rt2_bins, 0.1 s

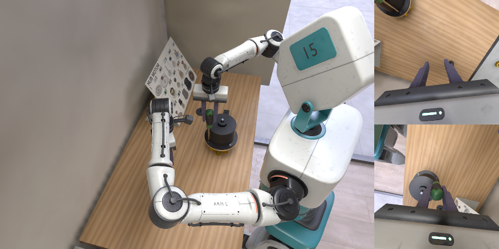R 429 -25 233, 0 0 -100, 90 43 0, 33. L 459 220 226, 0 0 -100, -77 64 0, 50. Base. Camera 54 625 1052, 40 -52 -75, -82 -57 -4

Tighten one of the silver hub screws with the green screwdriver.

0 128 128 128 128 128 86 255 128 128 128 128 128 128 156 128 128 128
